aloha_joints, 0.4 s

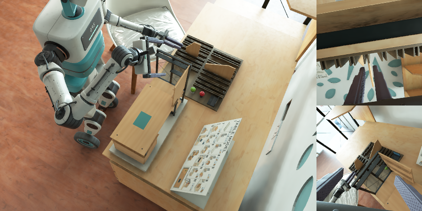R joints 100 48 -65 104 104 -71 -131, 505 -73 503, 38 64 -66, 34 -77 -54, 128. L joints -13 21 12 73 -29 38 48, 505 399 56, 98 -20 0, 20 98 1, 19. Torso joints 380. Base. Camera 693 -792 1457, -12 46 -88, 95 31 3
[-0.234, 0.372, 0.212, 1.281, -0.515, 0.665, 0.840, 0.15, 1.738, 0.831, -1.130, 1.814, 1.808, -1.238, -2.285, 1.00, 0.380, 0.000, 0.000, 0.000]

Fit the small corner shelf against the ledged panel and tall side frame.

[-0.230, 0.375, 0.206, 1.284, -0.514, 0.652, 0.845, 0.15, 1.738, 0.831, -1.130, 1.814, 1.808, -1.238, -2.286, 1.00, 0.380, 0.000, 0.000, 0.000]
